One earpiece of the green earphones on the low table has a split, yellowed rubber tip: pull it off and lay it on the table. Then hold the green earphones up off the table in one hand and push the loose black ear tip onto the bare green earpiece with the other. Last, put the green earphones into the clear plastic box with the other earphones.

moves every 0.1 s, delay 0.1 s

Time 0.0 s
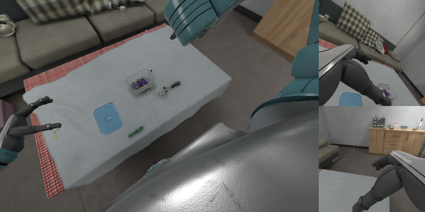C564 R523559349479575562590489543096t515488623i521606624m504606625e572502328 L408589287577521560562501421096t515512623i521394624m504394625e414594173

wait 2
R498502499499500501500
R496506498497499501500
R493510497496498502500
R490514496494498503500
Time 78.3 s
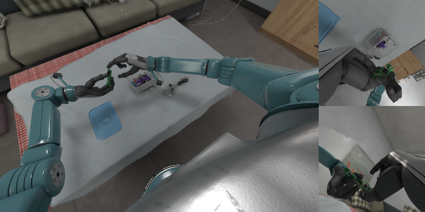C564 R455594338410538480461408498028t515518625i516578626m506544574e565576322 L447599332579463549460409496012t515469625i521440625m504444625e426583241

R501501485497508498500t501510498i501489498m500500498 L495505494495498496500
R501501484497509497500t500501500i500498500m499500500 L495505494495498495500
R500501483498509497500t500505499i500493499m500499500 L494505494495498495500
R498501483499508497500t499497501i499503501m500500501 L495505494495498496500
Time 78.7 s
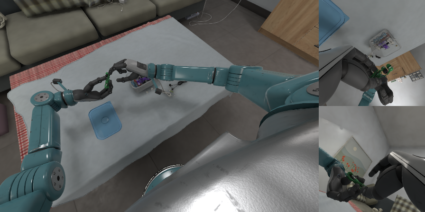C564 R455595332410542490458410507018t516523624i516570625m506544573e573580317 L444601330575462554454411501012t515469625i521440625m504444625e426585238

R497501484498508497500 L495505494495498496500
R497500485498508497500 L495505495495499496500
R497500485499508497500t500499500 L495505495495499496500
R496500485499508497500 L495505495495498496500e496502493
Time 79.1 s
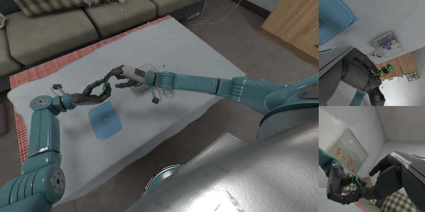C564 R454595325411546499455412514021t515521625i515572626m506544574e576586309 L442603328572462558448415507012t515469625i521440625m504444625e426586236

R495500486499508496500 L495505494495498496500
R494500486499507496500 L495505494495498496500
R494500487499507496500 L495505495495498496500
R493500487500508496500 L494504495495498496500
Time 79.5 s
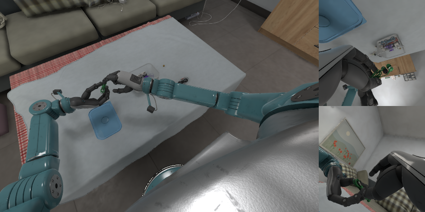C564 R452595319414551508452415521022t515521625i515573626m506544574e575594298 L440605325567462563443419512012t515469625i521440625m504444625e424587233

R494500489500508496500 L495504495496498496500
R495500492500506497500 L496503496497499497500
R497500495500503498500 L498502498498499498500
L499501499
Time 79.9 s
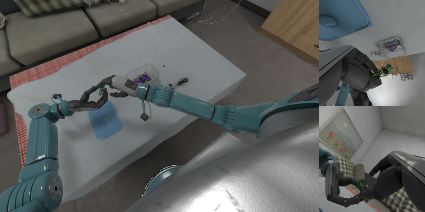C564 R450596316418555516449418526022t515521625i515573626m506544574e571601286 L437607324564462567439422515012t515469625i521440625m504444625e424588232

hold
R500500500
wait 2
R496502500500501500500
R492505500501501499500
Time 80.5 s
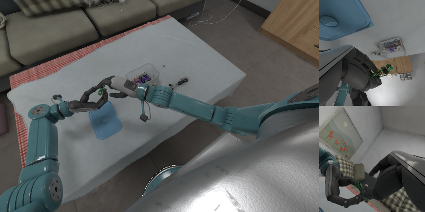C564 R450596315419556516449418526022t515521625i515573626m506544574e570602285 L437607323563462568438423515012t515469625i521440625m504444625e424589231

R488509501501501499500
R485510501501501499500
R485510501501501499500
R488508502501501500500
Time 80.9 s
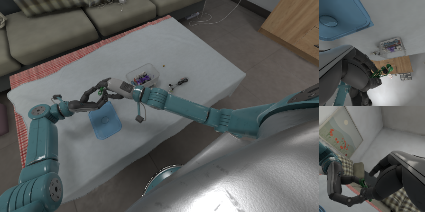C564 R445599316419556518449418526022t515521625i515573626m506544574e565603284 L437607324563462567438423515012t515469625i521440625m504444625e424588231

R492506502
R495504501
R497501500
hold
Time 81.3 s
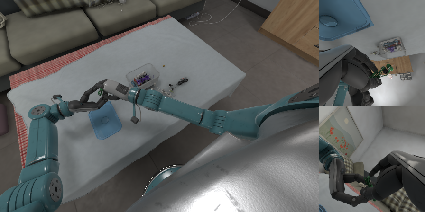C564 R441602316420556520449418526022t515521625i515573626m506544574e561604283 L437607324563462567438423515012t515469625i521440625m504444625e424588231

R500501501
R500501501
hold
hold
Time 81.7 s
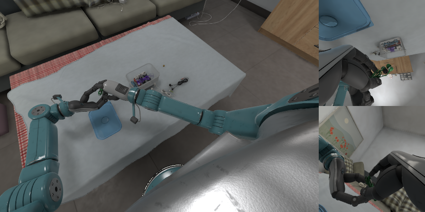C564 R441602316420556520449418526022t515521625i515573626m506544574e560604283 L437607324563462567438423515012t515469625i521440625m504444625e424589231

Rt500506500i500494500
hold
Rt500505500i500494500
Rt500505500i500494500
Rt500505500i500494500
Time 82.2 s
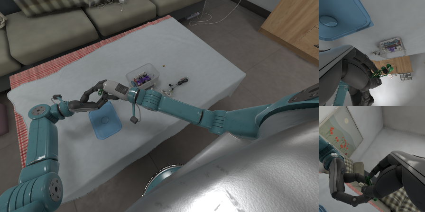C564 R441602316420556520449418526013t515527625i515566626m506544574e560604283 L437607324563462567438423515012t515469625i521440625m504444625e424588231

Rt500505500i500493500
Rt500505500i500498500
Rt500507498i501492497m500500499
R500500500t501514495i502484494m500500497
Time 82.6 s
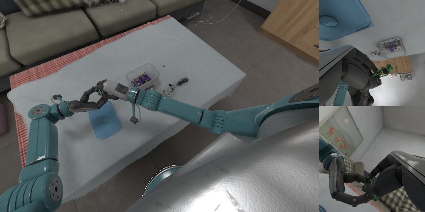C564 R441602316420556520449418525008t515531625i515563626m506544574e560604283 L437607324563462567438423515012t515469625i521440625m504444625e424588231

Rt502519493i504479492
Rm500500497
Rt502519494m500500497
Rm500500497 Lt503481494i499514494
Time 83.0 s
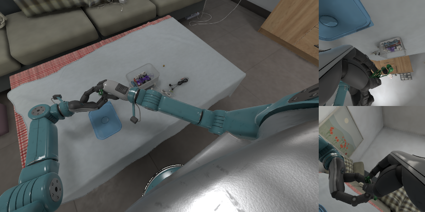C564 R441602317420556520449418526006t515532624i517561626m506544571e560604283 L437607323563462567438423515012t514469624i521440625m504444625e424589231

Rm500500497
hold
Rm500500497 Lt502490498i499507498m500502499
Lt501500500i500500501m500500501
Rt503519493m500500497 Lt500501500i500499500m500499500
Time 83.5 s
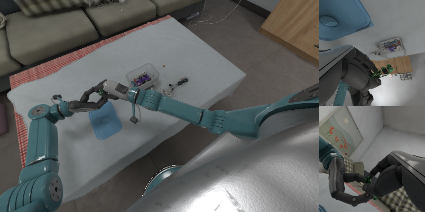C564 R441602317420556520449418526006t515532624i517561626m506544567e560604283 L437607323563462567438423515013t514470625i521440625m504444625e424589231

Lt500501500i500499500m500498500
Lt500501499i500498499m500497499
Rm500501498 Lt501502500i500497500m500497500
L500500500t501508500i500491500m500489500
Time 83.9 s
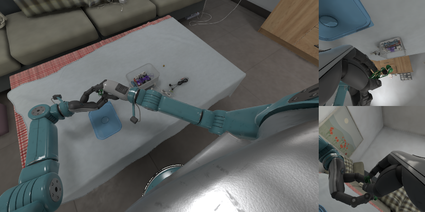C564 R440602316420556520449418526005t516532624i517561626m506544564e560604283 L437607323563462568438423515017t514472625i521438625m504442625e424589231

Lt502510499i500491500m500487500
Lt501506500i500493500
Lt500501500
hold
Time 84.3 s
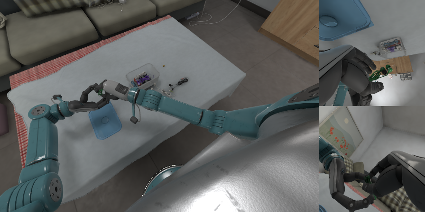C564 R440602316420556520449418526006t516532624i518561626m506545562e560604283 L437607323563462567438423515037t515481624i521429625m504429625e424588231

Lt500498500
L499500499
L498501498
L495503495
L491506490
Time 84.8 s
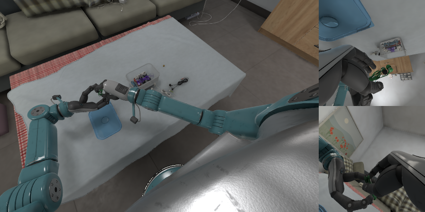C564 R441602316420556520449418526006t516532624i518561626m506545562e560604283 L437607323563462567438423515036t515479624i521428625m504428625e424589231

R502500503500502497500 L487507487
R506501508500505492500 L486508485
R512503515500509486500 L486504484
R517505522499513481500 L485497484
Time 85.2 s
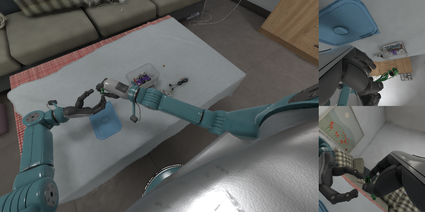C564 R442602319425562524444422528006t516532624i518561626m506545562e560604282 L431610317563462568438423515036t515479624i521428625m504428625e422589228

R520506527499516477500t503519494 L485491485
R521507529499518474500e485497510 L486489485
R521507530499518474500e483493520 L488489486
R520507530499517475500e481490527 L491491490
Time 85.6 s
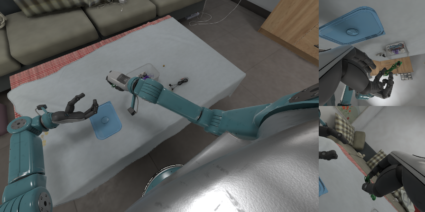C564 R452606331458583536429445544006t517532624i518561626m506545562e557604283 L425606311563463568439422515036t515479624i521428625m504428625e419590222

R520508529499517475500e479488528 L494494494
R520508529499517475500e478485530
R519508529499517475500e477482529 L500499499
R519508529499516475500e476479529
